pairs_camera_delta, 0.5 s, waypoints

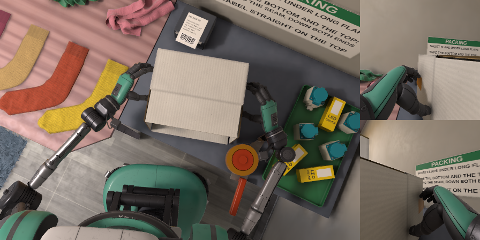R 211 -69 1095, -68 -50 54, 18 -82 -54, 80, tips 12 -1 124, 20 94 125, 4 94 125, -13 95 121, -27 95 107. L -97 -122 1104, 80 -15 58, -9 93 37, 80, tips 13 1 124, 19 -94 126, 4 -94 125, -13 -95 122, -27 -96 107. Base. Camera 1199, -1 -12 -99

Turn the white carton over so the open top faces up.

R: position x=-3 y=+1 z=-25 rotation rx=-20.9 ry=-3.3 rz=-0.4 grip=-1 thumb thumb_x=+7 thumb_y=+1 thumb_z=+1 index index_x=+2 index_y=+0 index_z=+1 middle middle_x=+0 middle_y=-1 middle_z=+0 ring ring_x=+0 ring_y=+0 ring_z=+0 little little_x=+0 little_y=+1 little_z=+0 | L: position x=+1 y=+6 z=-26 rotation rx=-21.1 ry=-3.6 rz=-0.2 grip=-1 thumb thumb_x=+5 thumb_y=+0 thumb_z=+0 index index_x=+3 index_y=+0 index_z=-1 middle middle_x=+0 middle_y=+0 middle_z=+0 ring ring_x=+0 ring_y=+1 ring_z=+0 little little_x=-1 little_y=+0 little_z=+0 | base forward=+0 left=+0 turn_left=+0.0
